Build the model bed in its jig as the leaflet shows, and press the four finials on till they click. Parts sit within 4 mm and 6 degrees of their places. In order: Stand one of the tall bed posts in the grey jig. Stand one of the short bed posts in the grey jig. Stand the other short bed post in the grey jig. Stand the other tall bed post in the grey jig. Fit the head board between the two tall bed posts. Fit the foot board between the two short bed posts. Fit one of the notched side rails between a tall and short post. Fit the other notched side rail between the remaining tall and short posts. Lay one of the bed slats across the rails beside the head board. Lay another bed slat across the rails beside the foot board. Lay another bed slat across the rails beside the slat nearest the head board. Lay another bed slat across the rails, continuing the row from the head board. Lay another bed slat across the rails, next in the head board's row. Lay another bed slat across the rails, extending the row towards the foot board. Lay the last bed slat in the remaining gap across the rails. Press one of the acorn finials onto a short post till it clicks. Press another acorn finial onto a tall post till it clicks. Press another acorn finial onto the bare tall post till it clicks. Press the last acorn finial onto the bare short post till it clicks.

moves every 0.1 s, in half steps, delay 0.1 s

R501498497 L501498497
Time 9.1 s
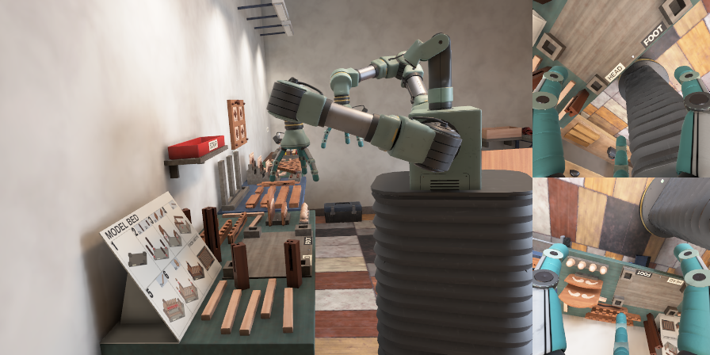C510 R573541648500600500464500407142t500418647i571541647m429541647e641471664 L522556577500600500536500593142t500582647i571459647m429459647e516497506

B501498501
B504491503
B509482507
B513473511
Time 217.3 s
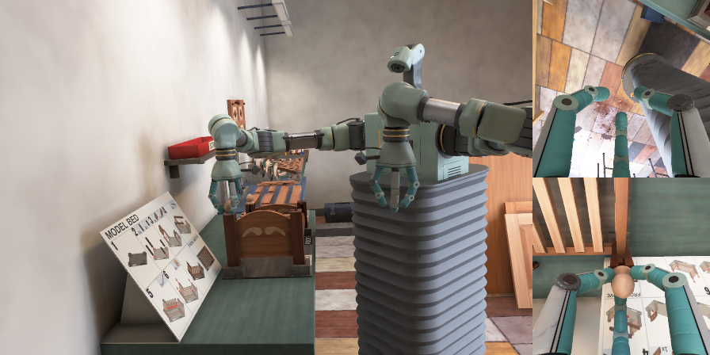C510 R467573549497600496440496420026t500481645i520511645m481510645e493532615 L573562489495600504429494570038t500528647i523487647m477487646e631522447

Rt500490501i504503501m495504501
Rt500496501
R501492502
R501470502
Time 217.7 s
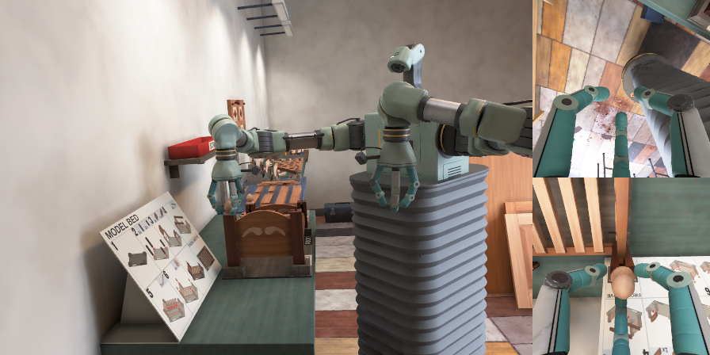C510 R467573549497600497440496420041t500470646i525514646m476514646e493532615 L573562489495600504429494570038t500528647i523487647m477487646e631522447

R501444502t500501500
R504420504500498500500
R512412514500492500500t500498500i502502500m498502500
R527422545501474502500t500498500
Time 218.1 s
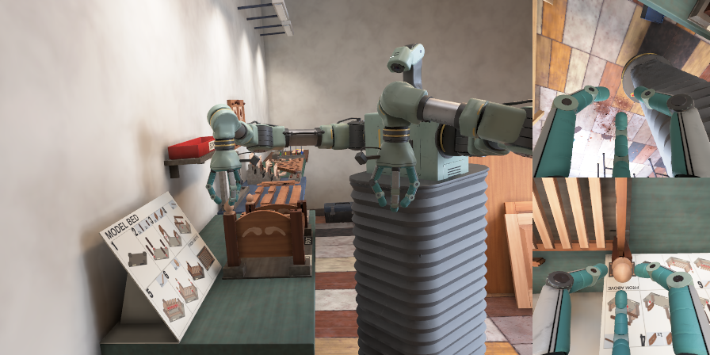C510 R467564549498600496441496419041t500471647i525514646m476514646e493527615 L573562489495600504429494570038t500528647i523487647m477487646e631522447

R541442578503456501500
R554478609503438501500
R561510624503430501500
R564532629503426501500
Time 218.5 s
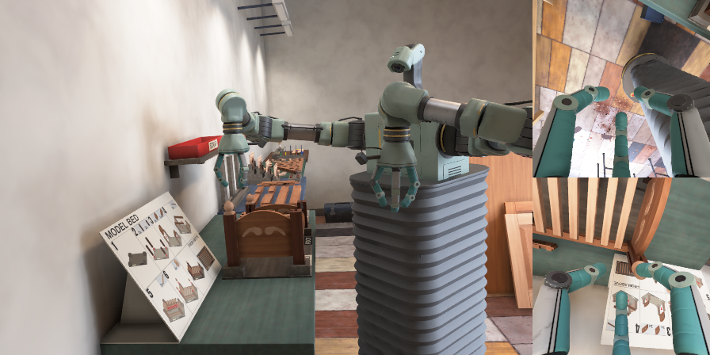C510 R474555563497600497465496406046t500469647i527516646m474516646e494519626 L573562489495600504429494570038t500528647i523487647m477487646e631522447

R564538629504426500500
R565538626504426500500
R567538627504426500500
R567538627504424498500
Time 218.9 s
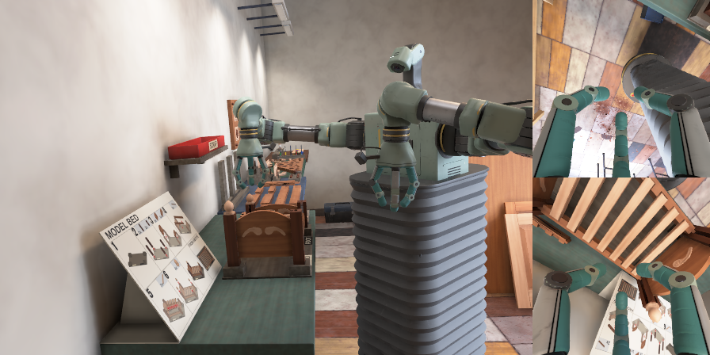C510 R485562586497600498510498401046t500469647i527516646m474516646e496523651 L573562490495600504429494570038t500528647i523487647m477487646e631522447

R566538628504426498500
R565536626502426499500
R565536626503426501500
R566536626503424501500
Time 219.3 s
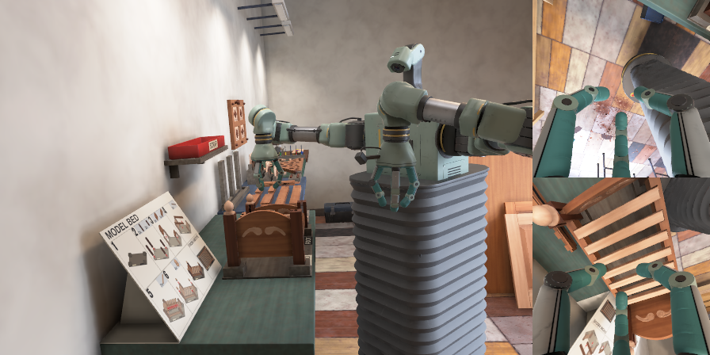C510 R497569608498600498553499415046t500469647i527516646m474516646e506527674 L573562490495600504429494570038t500528647i523487647m477487646e631522447

R566538626504424500500
R566536626504426498500
R565536626504426498500
R565536626502426499500
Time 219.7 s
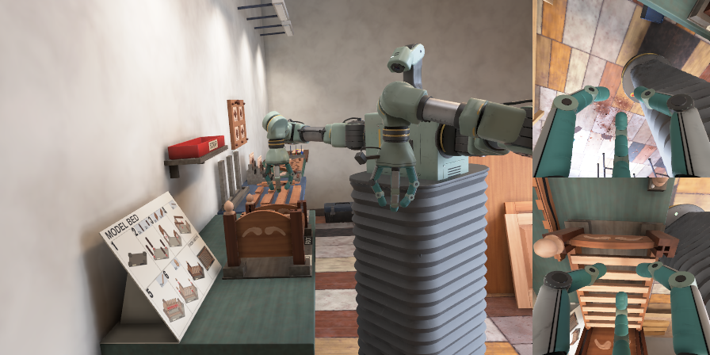C510 R508576631499600499585500448046t500469647i527516646m474516646e525530695 L573562490495600504429494570038t500528647i523487647m477487646e631522447

R566536626502424499500
R566536626502424499500e666496574
R566536626503424501500e671494556
R566540624503426501500
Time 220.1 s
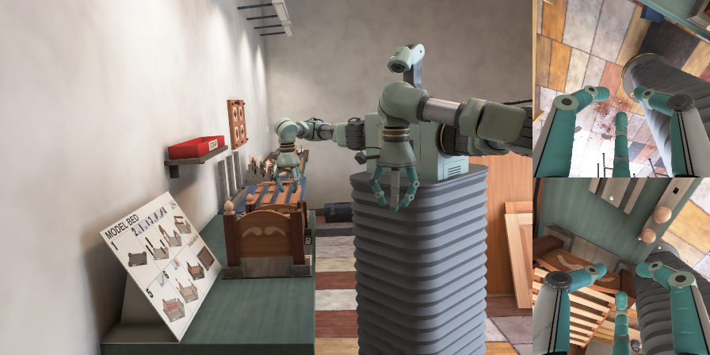C510 R519583653500600499600500491046t500469647i527516646m474516646e552531712 L573562490495600504429494570038t500528647i523487647m477487646e631522447

R563548618503428501500
R553564599502440499500
R539576574502454499500e584498503
R524578544502472499500
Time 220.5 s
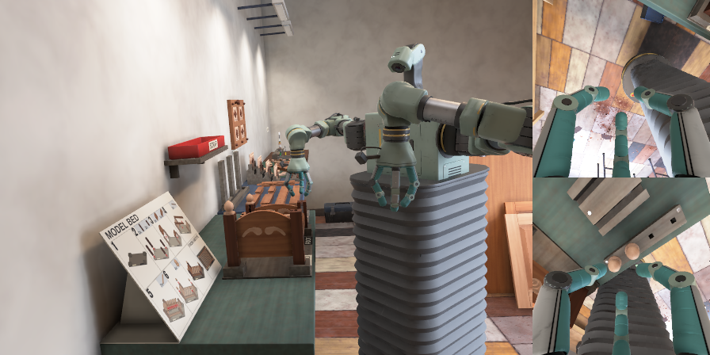C510 R529593673500600500595500531046t500469647i527516646m474516646e582528717 L573562490495600504429494570038t500528647i523487647m477487646e630522447

R511566522
R505542506
hold
R503502501
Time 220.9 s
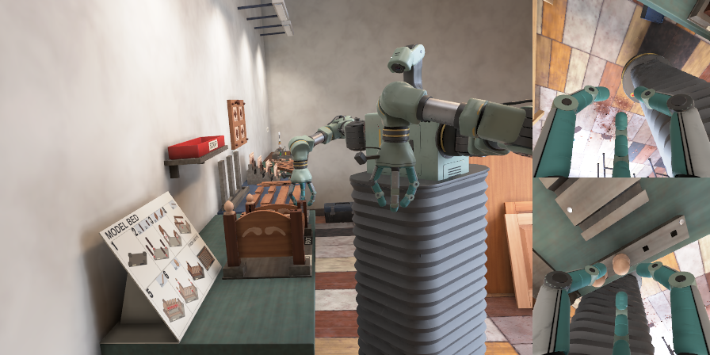C510 R531604677500600500592499539046t500469647i527516646m474516646e587530717 L573562490495600504429494570038t500528647i523487647m477487646e630522447

hold
hold
hold
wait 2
R501498497
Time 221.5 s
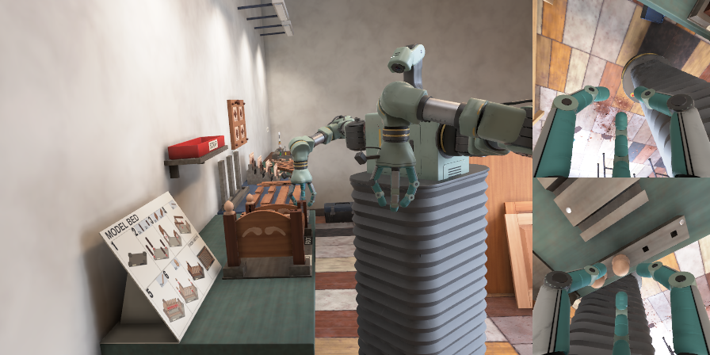C510 R531604677500600501592500539046t500469647i527516646m474516646e587530717 L573562490495600504429494570038t500528647i523487647m477487646e630522447

hold
hold
hold
R503514501498498501500
R503532501
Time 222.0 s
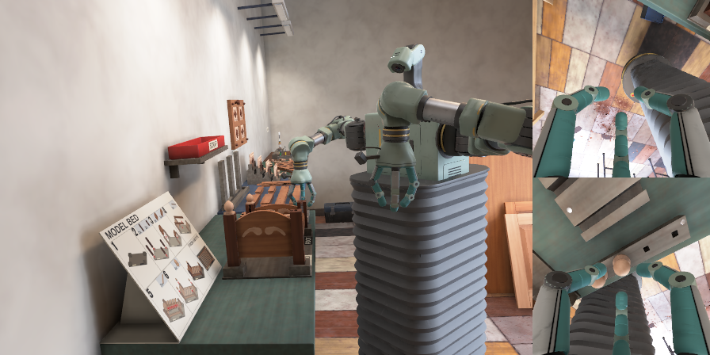C510 R531604677500600501592500539046t500469647i527516646m474516646e586530717 L573562490495600504429494570038t500528647i523487647m477487646e630522447

R504544503
R503546501t500504500i497498500m503498500e493526499
R503538501t500505500i496498500
R502528499t500505500i496498500m503498500
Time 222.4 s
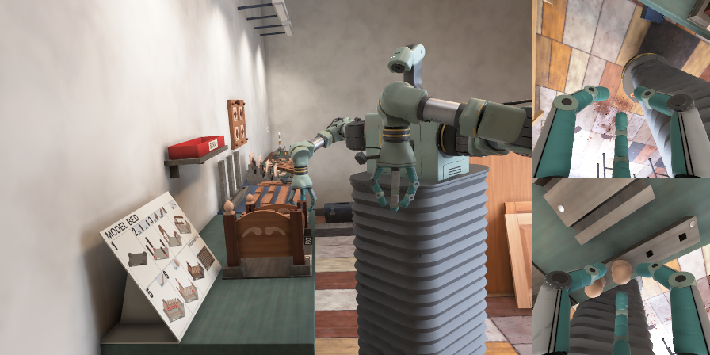C510 R531611677500600500592500540045t500470647i527516646m474516646e586533718 L573562490495600504429494570038t500528647i523487647m477487646e630522447

R503514501t500505500i496498500m503498500
Rt500505500i496497500m503498500
Rt500505500m503498500
R502498499t500505500i496497500m503498500
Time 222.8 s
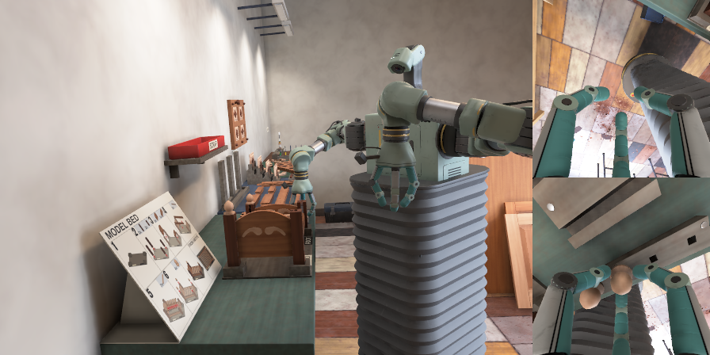C510 R531615677500600500592500540034t500476647i522513646m478513646e585535717 L573562490495600504429494570038t500528647i523487647m477487646e630522448

Rt500505500i496498500m503498500
Rt500505500i496498500m503498500
Rt500505500i496498500m503498500
Rt500505498i494496498m506497498
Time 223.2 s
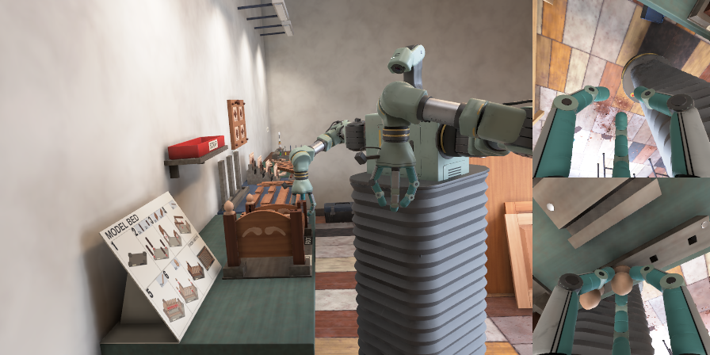C510 R531615677500600500592500540025t500482647i518511647m480512646e585535717 L573562490495600504429494570038t500528647i523487647m477487646e630522448

Rt500514492i482489489m518489490
Rt500522486i472483479m528483480
R503494501t500524485i469482477m531482478
R503476501t500522486i470484478
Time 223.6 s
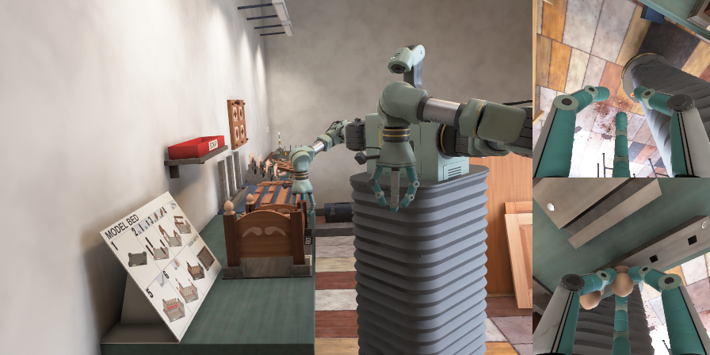C510 R531615677500600500592500540020t500485645i516509646m482510646e585535717 L573562490495600504429494570038t500528647i523487647m477487646e630522448

R501452497500502500500t500521487
R496434487499506498500
R487426473499510498500e472486498
R474420452499518494500
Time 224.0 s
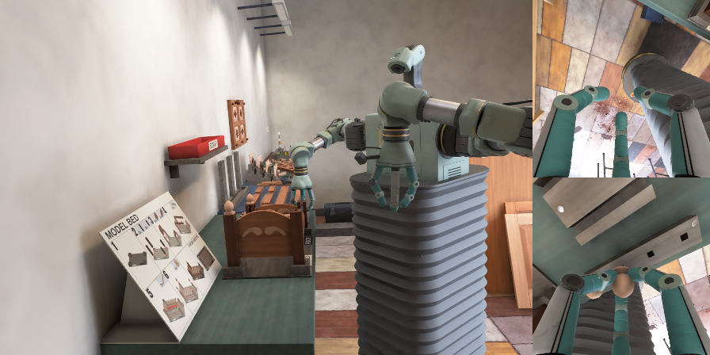C510 R531609677500600500592500539019t500486645i516509645m483510645e585532717 L573562490495600504429494570038t500528647i523487647m477487646e630522448

R465416435498526492500
R458416411500532491500
R457418394500538491500
R461422381501540493500e341512463
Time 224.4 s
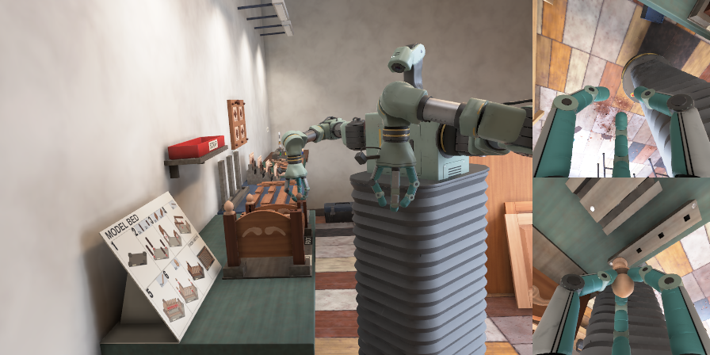C510 R525595666504600499597496526019t500486645i516509645m483510645e572531717 L573562490495600504429494570038t500528647i523487647m477487646e630522447

R468428376502542495500
R475434372503542496500
R482438368504544498500
R491442364503544501500t500521488m530484479
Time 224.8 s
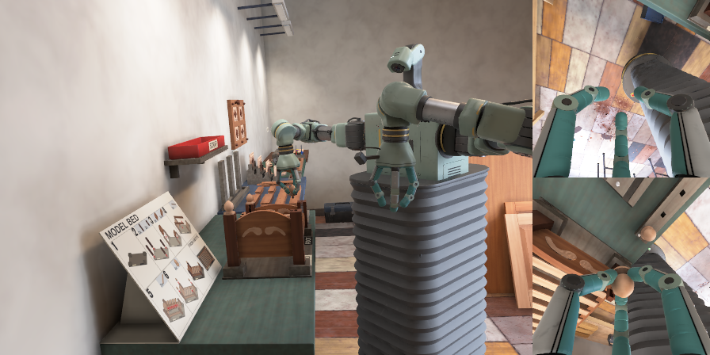C510 R519582644507600499600493501019t500486645i516509645m483510645e544532708 L573562490495600504429494570038t500528647i523487647m477487646e630522447

R499446362504546503500
R502452360502546504500
R506456359502546504500
R507460356502546504500e389472343
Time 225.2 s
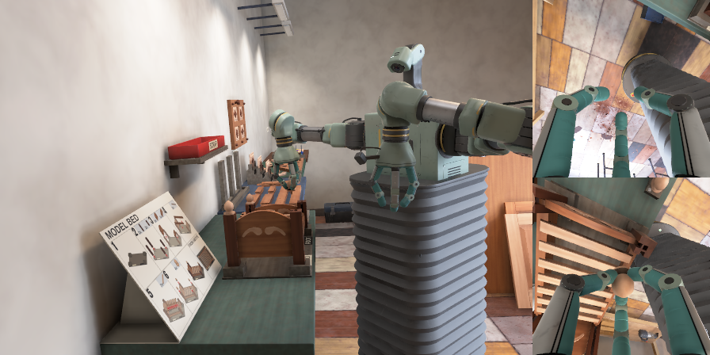C510 R517573620506600499596494474019t500486645i516509645m483510645e518529689 L573562490495600504429494570038t500528647i523487647m477487646e630522447

R509464355502548504500e405470335
R509468355502548504500t500520488i469485478m531484479
R509472355502548504500
R506476354502550504500
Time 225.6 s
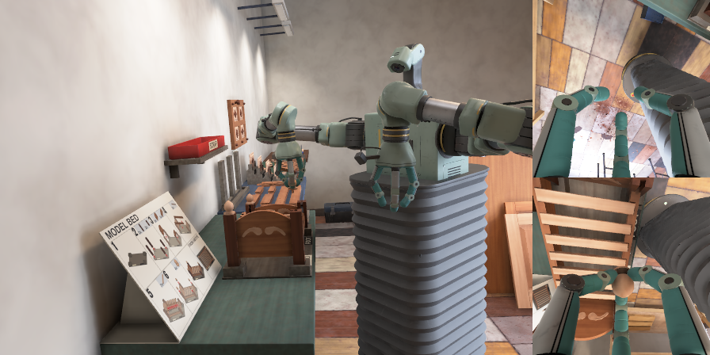C510 R518567595503600500585497448019t500486645i516509645m483510645e500524661 L573562489495600504429494570038t500528647i523487647m477487646e631522447

R503480353500550504500
R502484354500550504500
R499488358499548503500
R497494368499546503500
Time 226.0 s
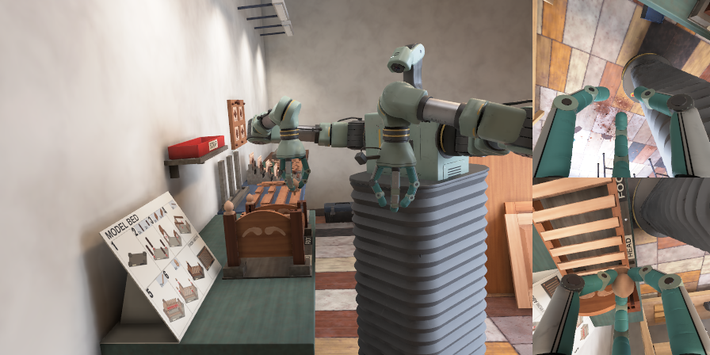C510 R518563568501600500566500425019t500486645i516509645m483510645e493521632 L573562489495600504429494570038t500528647i523487647m477487646e631522447

R496502384499542503500
R497514412499532503500
R499522443498522501500
R499518471
